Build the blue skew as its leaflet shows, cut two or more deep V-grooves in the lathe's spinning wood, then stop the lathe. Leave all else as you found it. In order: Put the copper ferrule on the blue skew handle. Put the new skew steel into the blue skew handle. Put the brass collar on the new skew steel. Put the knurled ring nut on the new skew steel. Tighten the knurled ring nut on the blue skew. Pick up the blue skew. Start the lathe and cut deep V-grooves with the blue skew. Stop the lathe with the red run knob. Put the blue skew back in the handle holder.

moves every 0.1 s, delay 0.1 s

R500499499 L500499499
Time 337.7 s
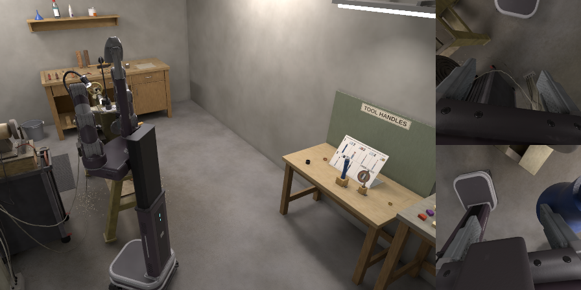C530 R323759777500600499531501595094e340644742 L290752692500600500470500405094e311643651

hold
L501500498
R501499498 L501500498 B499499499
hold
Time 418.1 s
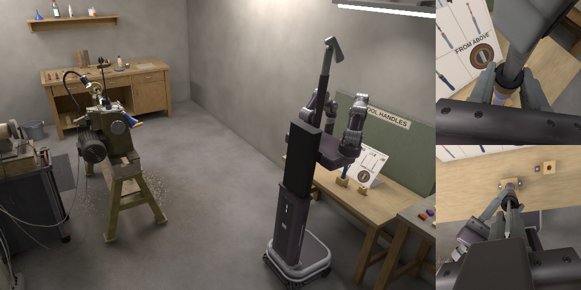C530 R759791759509599507559501419010e734680716 L760814758577558471465500406038e707712769

R499499500499444499500
R498499500499444498500
R498499499500444498500 L500500499
R497499498500444499500
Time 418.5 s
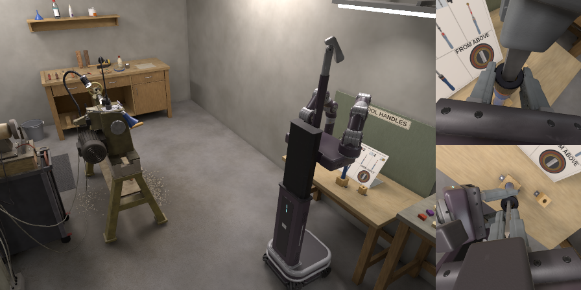C530 R758791759501599512599501489010e737680715 L760814758577558471465500406038e706712769

R497499498500443499500
R498499498500443499500
R499499498500443499500
R498499497501443499500
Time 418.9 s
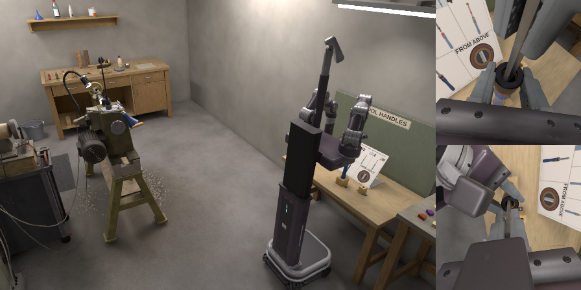C530 R757791759492599508575501566010e739682715 L760814758577558471465500406038e707713769

R498499497501444499500
R499499497500445499500
R500499497500449500500
R500499497501457500500
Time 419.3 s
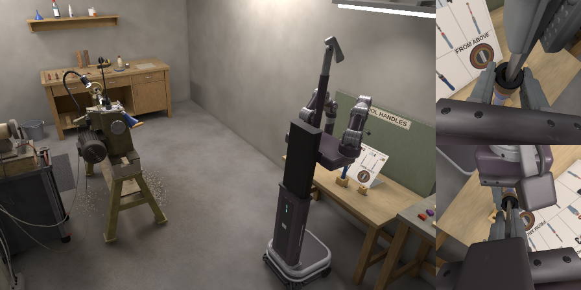C530 R757791758488599500502501600010e739684716 L760814758577558471465500406038e707713769

R499500498501474500500
hold
R499499499501498500500
hold
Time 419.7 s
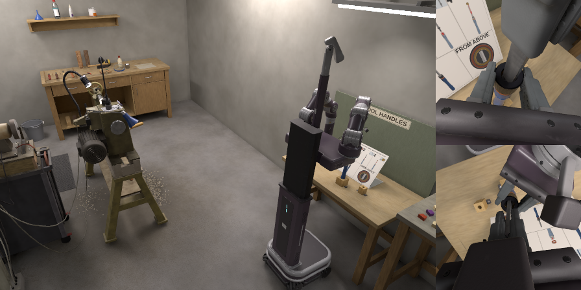C530 R757791758489599495462500593010e739686717 L760814758577558471465500406038e707713769

hold
R499499500500518500500 L500499499500500499510
R499499501500537500500 L500499499500500499509
R499499501501548500500
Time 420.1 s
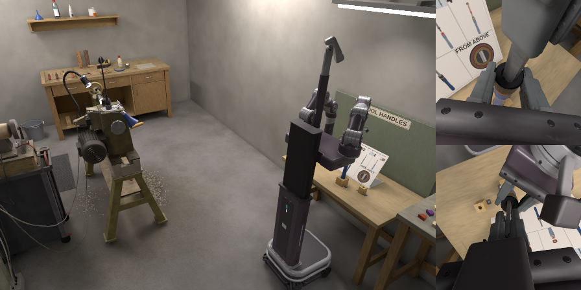C530 R757791758488599496471500596010e739685717 L760814758577557471465500406046e706713770

R500499500501553500500
R501499500501556500500 L499499499
R501499501500556501500
R501499501500555501500
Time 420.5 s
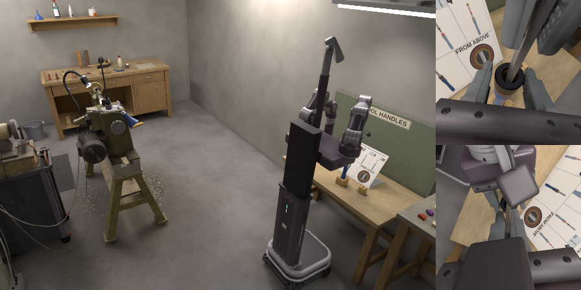C530 R757791759490599506545499589010e739683715 L760814758577557471465500406047e706713770

R501499500500555501500
R501499499500557501500
R501499499500557501500
R501499499500556501500
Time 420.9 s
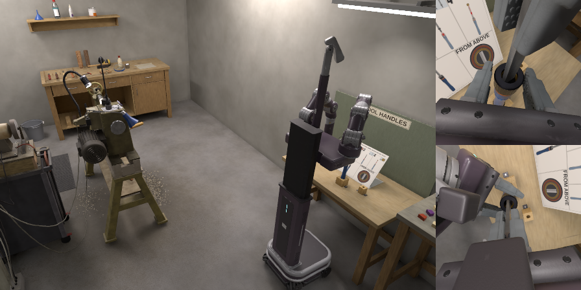C530 R758791759497599512596500528010e738680714 L760814759577557471465500406047e706713770

R501499499500556501500
R501499498501556501500
R501499498501556501500
R501499498501557501500
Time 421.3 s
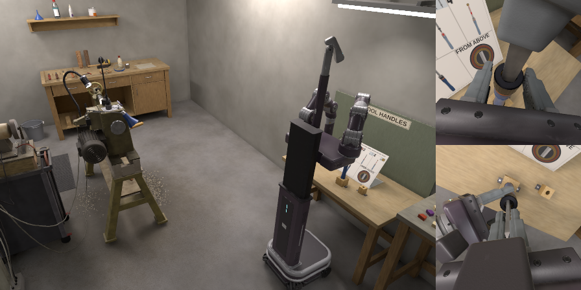C530 R759791759506599510586500448010e735679715 L760814759577557471465500406047e706713770

R501499498501556500500
R500499497501556500500
R499499497501557500500
R499499497501557500500
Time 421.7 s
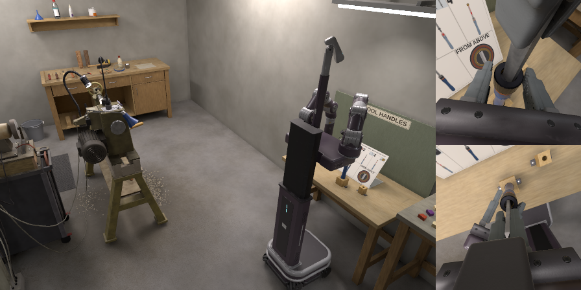C530 R759791758512599502520500402010e733681717 L760814759577557471465500406047e706713770

R499499497501557501500
R499499497501556501500
R499499497501555500500
R498499497500551500500
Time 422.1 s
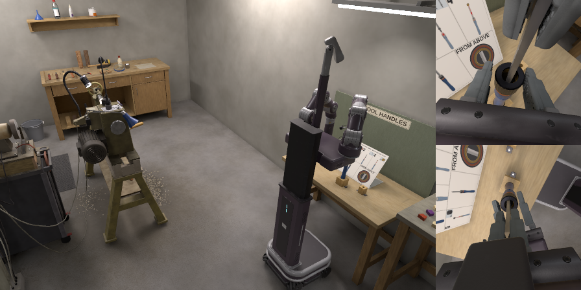C530 R759791758509599493441499419010e733683719 L760814759577557471465500406047e706713770

R498499498500540500500 L499499498500500500460
R500499498501508499500 L499499499500500500460
R501499499501475499500 L500499499500500500460
R500499499500455499500 L500499499501500500490
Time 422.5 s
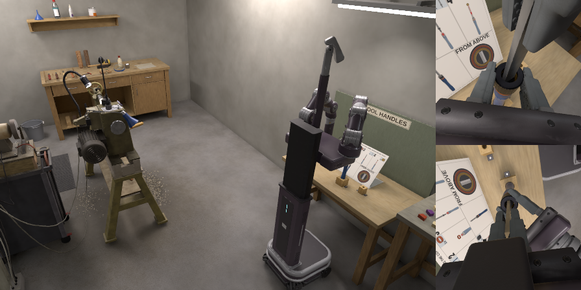C530 R759791757505599490410500457010e734685719 L760814759577557471465500406038e706713770

R500499500499447499500 L500499499501500500490
R501499500499444499500 L500499499500500500490
R500499500499443500500
R500499501499444499500
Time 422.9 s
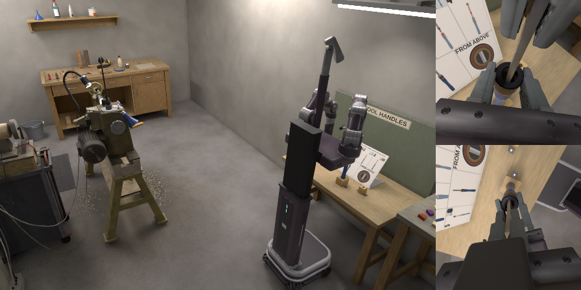C530 R759791758511599496461501408010e733683718 L760814758577557471465500406038e707713769

R500499501499444499500 L500500500501500500500
R499499500500444499500
R499499500500444499500
R499499500499444499500
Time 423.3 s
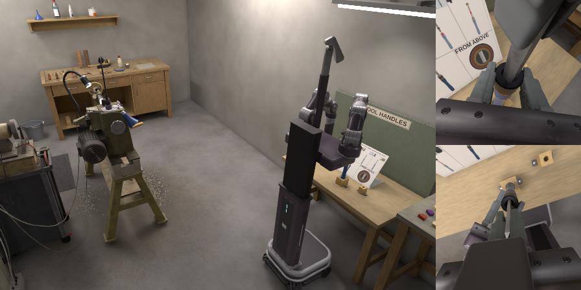C530 R759791759511599506541501409010e734680716 L760814758577557471465500406038e707713770

R499499500499444499500
R498499500499443499500
R497499500500444498500
R497499499500443498500
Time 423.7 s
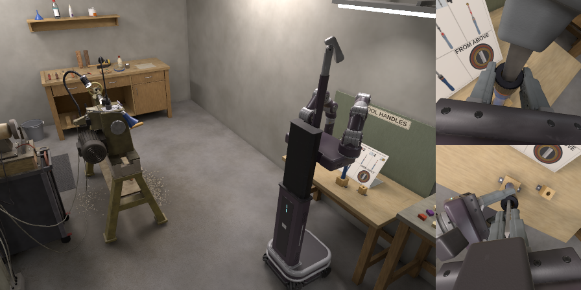C530 R759791759503599511595501469010e736680715 L760814759577557471465499406038e707713770

R498499498500443499500
R498499498500443499500
R498499498500444499500 L500500499
R498499497500443499500
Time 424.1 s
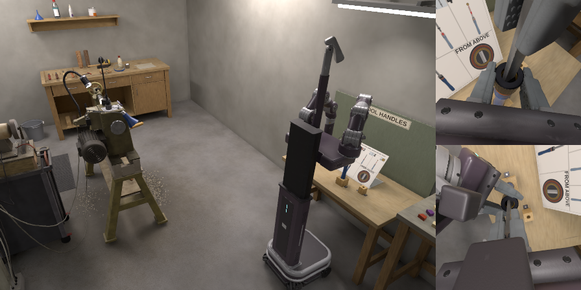C530 R758791759493599510587501549010e738681714 L760814759577557471465500406038e706713770

R498499497500443499500
R499500497501444499500
R499500497501445499500
R499499497501449499500
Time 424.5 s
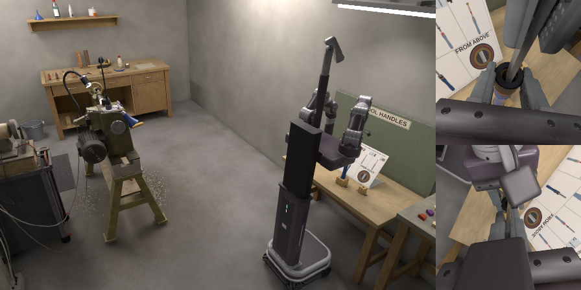C530 R757791758488599502522501597010e740684716 L760814758577557471465500406038e707713770

R500499497500456499500
R500499498500474500500
hold
R499500499501498500500
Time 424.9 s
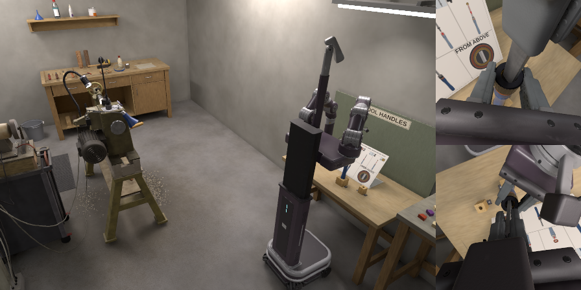C530 R757791758489599495463500593010e739686717 L760814758577557471465500406038e707713770

hold
hold
R499499500501517500500 L500499499501500500510
R499499501501534500500 L500499499500500500509
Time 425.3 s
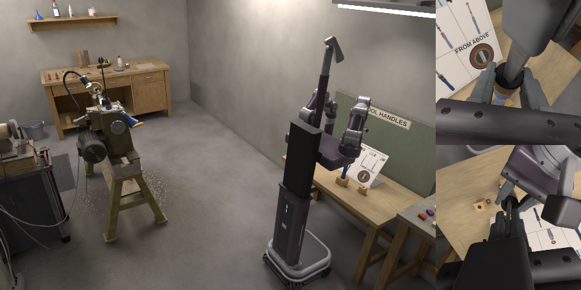C530 R757791758489599495462500592010e739686717 L760814758577557471465500406038e707713770

R500499501500545500500
R500499501500550500500
R500499500501552500500 L499499499501500500500
R500499500501552500500
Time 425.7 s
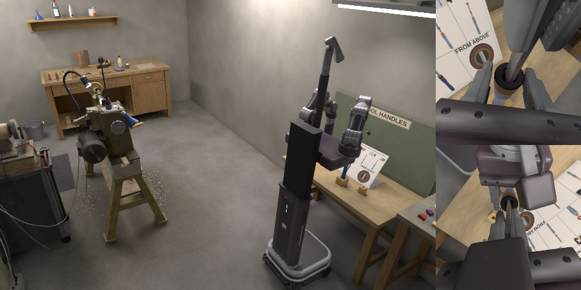C530 R757791759488599502521500598010e739684716 L760814758577557471465500406047e707713770

R501499500500552501500
R501499500500552501500
R501499500500553501500
R501499500500552501500
